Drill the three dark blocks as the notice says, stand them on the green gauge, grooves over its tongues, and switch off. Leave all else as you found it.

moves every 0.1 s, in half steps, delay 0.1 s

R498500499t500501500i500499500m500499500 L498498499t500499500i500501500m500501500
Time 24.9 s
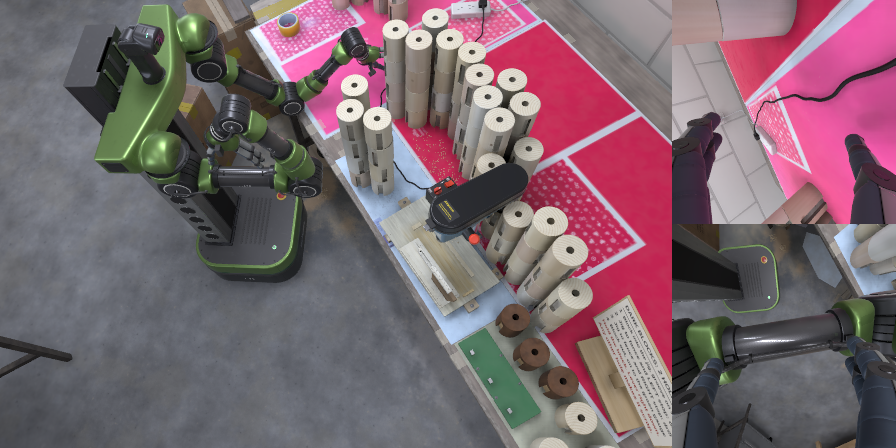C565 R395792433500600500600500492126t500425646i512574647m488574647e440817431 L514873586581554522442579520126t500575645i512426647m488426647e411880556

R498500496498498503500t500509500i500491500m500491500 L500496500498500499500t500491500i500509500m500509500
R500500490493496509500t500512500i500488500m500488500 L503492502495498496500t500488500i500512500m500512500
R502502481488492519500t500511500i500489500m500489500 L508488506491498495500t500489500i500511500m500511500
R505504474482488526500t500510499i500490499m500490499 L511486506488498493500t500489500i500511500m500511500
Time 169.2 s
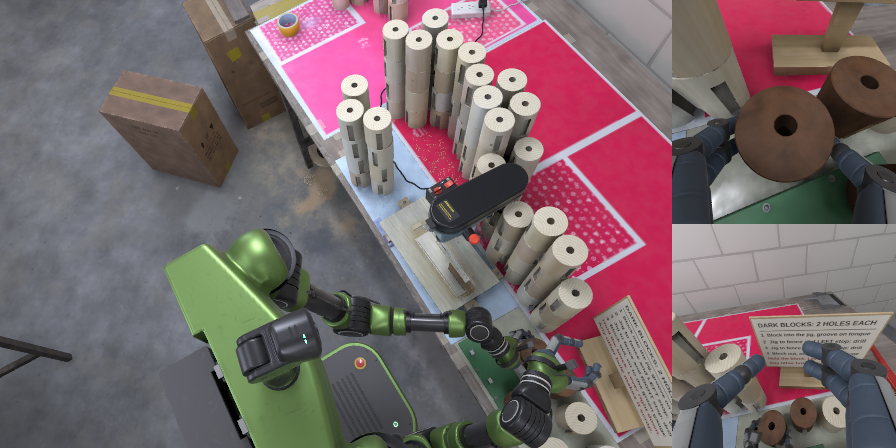C565 R605793292585542531534500406040t500471645i512528646m488528646e515840243 L598879307570571506508501400075t500546645i512454647m488455646e472837329

L485456506494496501500
L466440514485490503500
L441436520475482506500
L422440528468476508500
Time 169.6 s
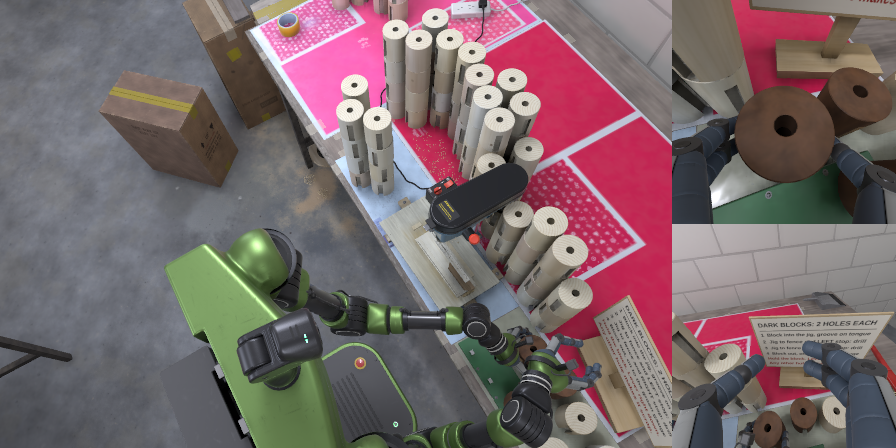C565 R606793292585542531534500406040t500471645i512528646m488528646e515840243 L595873308569573505512495401075t500546645i512454647m488455646e469837329

L414444532465474508500
L409450541464474507500
L406456548464474507500
L400464559464474510500
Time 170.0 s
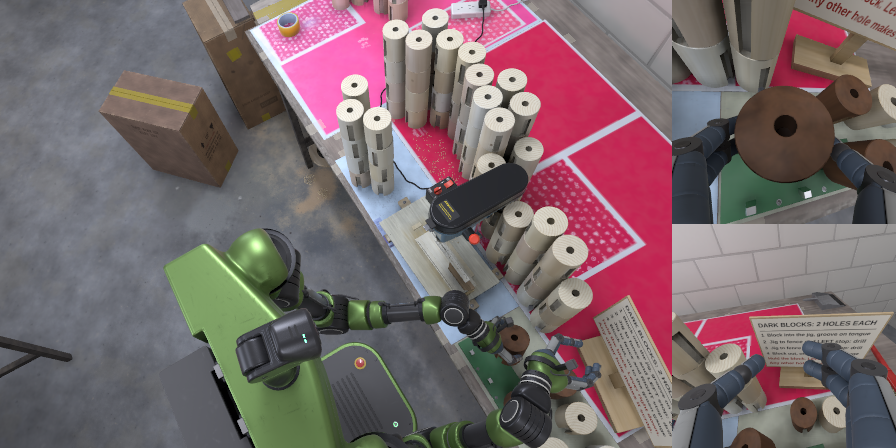C565 R605793292585542531534500406040t500471645i512528646m488528646e515840243 L580864314565576499527476407075t500546645i512454647m488455646e456841331

L397470566464474510500
L395476575465474508500
L396482581468474508500
L396486584468474508500
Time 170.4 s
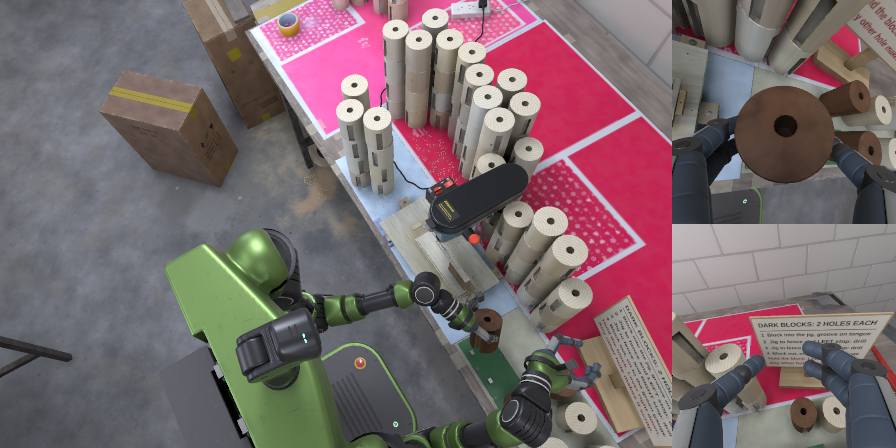C565 R605793292585542531534500406040t500471645i512528646m488528646e515840243 L563859326561579492543459419075t500546645i512454647m488455646e440843332

R496500502500498500500 L396488584468476508500
R484512513499492502500 L398490585467476510500
R468526528499486502500 L399490586467476510500
R449542549498476503500 L404494590467474510500
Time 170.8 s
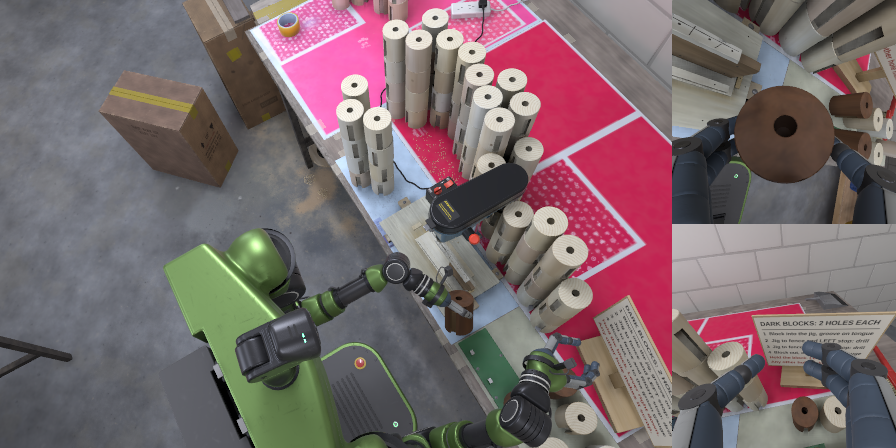C565 R604794293584542533536500407040t500471645i512528646m488528646e515840243 L545857340558580485556447436075t500546645i512454647m488455646e427843328

R435554563498470503500 L407496592464472510500
R426562574498464503500 L414498593464472510500
R422568576499462504500 L420500592464472510500
R421574578500460503500 L429504594464474510500
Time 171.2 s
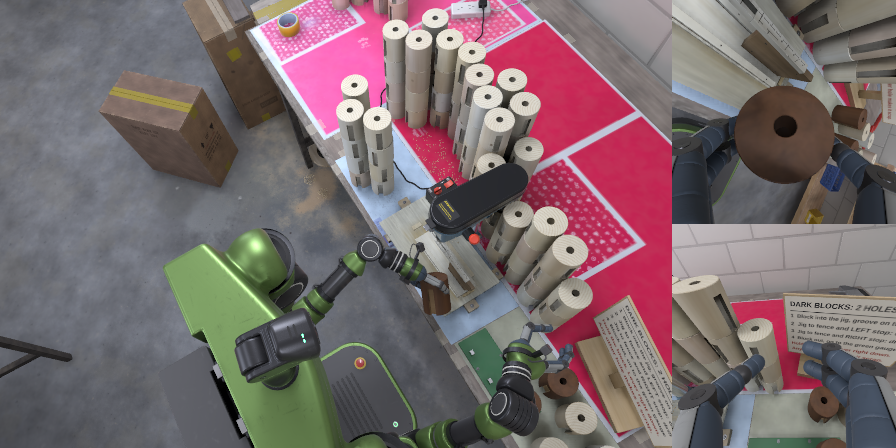C565 R593804305577544547552499415040t500471645i512528646m488528646e506842242 L529856356557579477568440458074t500546645i512454647m488455646e423842320

R423578575500458503500 L433506595464474510500
R425582573502458501500 L440510595464474510500
R427586570503458500500 L447512593463472512500
R428592568503458500500 L454512594463472512500
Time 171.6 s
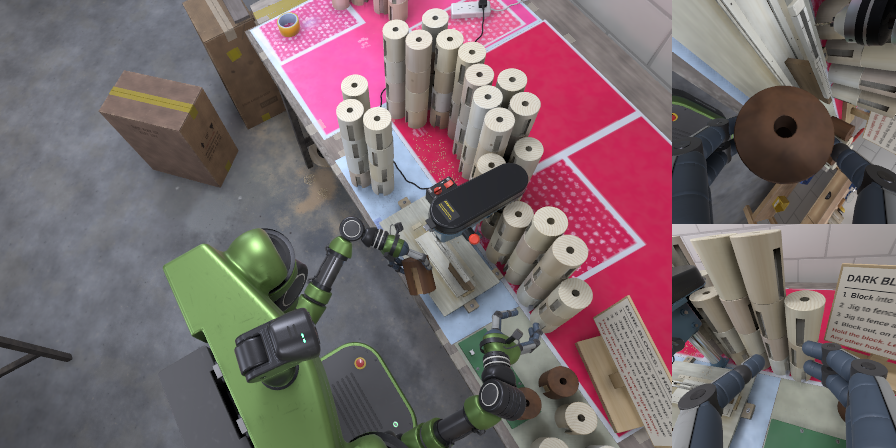C565 R580818319562545564571500430040t500471645i512528646m488528646e497843238 L518858372556576469576437483074t500546645i512454647m488455646e429842319

R430594567504460498500 L457512593463472512500
R432596564504460498500 L459512595464472510500
R432598561507458498500 L461514592464474510500
R435598560507458498500 L468518589466474511500
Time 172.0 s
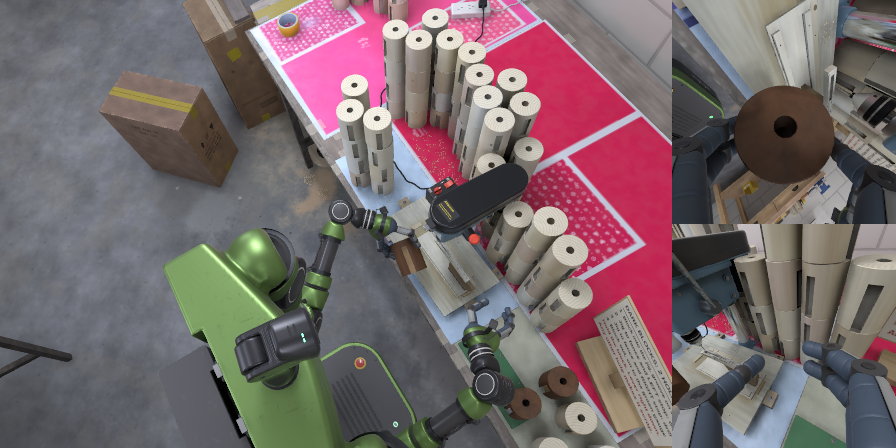C565 R568835331546543578586500449040t500471645i512528646m488528646e490843235 L511860388558572462580441510074t500546645i512454647m488455646e435843326

R435598560507458498500 L478520587466474511500
R437594557505462497500 L495526580467474510500
R444588552504464498500 L511528570470476509500
R454570543504470498500 L519528553475480506500
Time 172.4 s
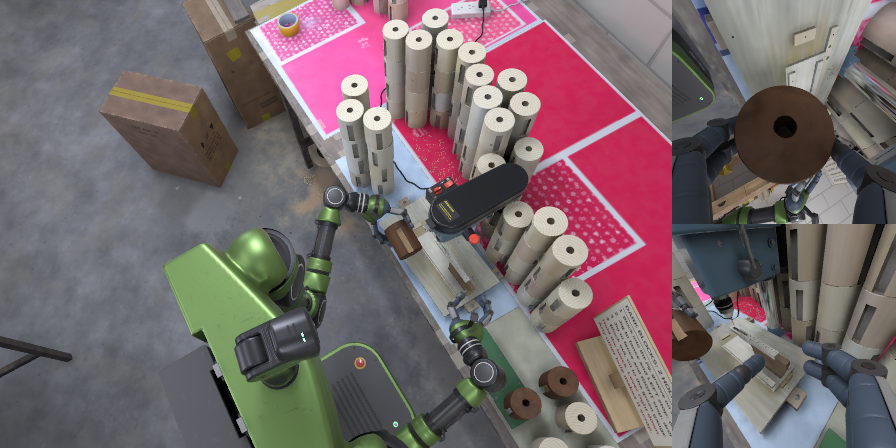C565 R557850341528539587595500469040t500471645i512528646m488528646e491843235 L508864401559568456581450531074t500546645i512454646m488455646e438843337

R464552533503476500500 L520522539481486505500
R479530517 L514512521
R489512507 L505502509496496502500
L500498500
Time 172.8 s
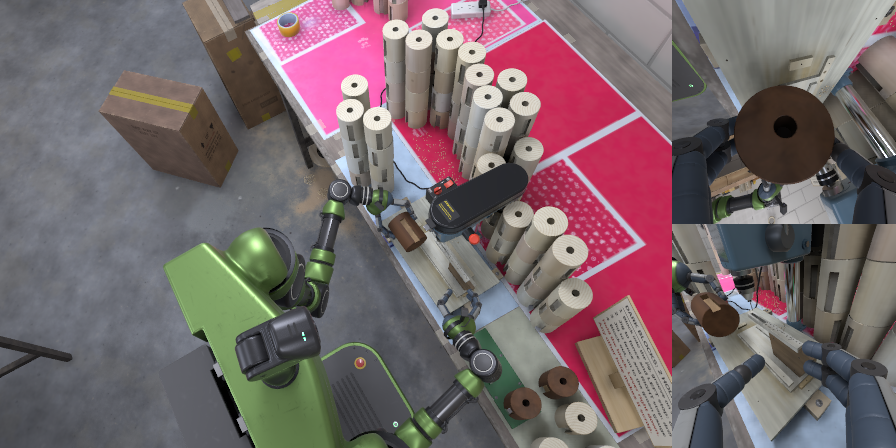C565 R550860348515538591599500484040t500471645i512528646m488528646e494843237 L512868409561564453579458545074t500546645i512454646m488455646e440842344

hold
hold
hold
hold
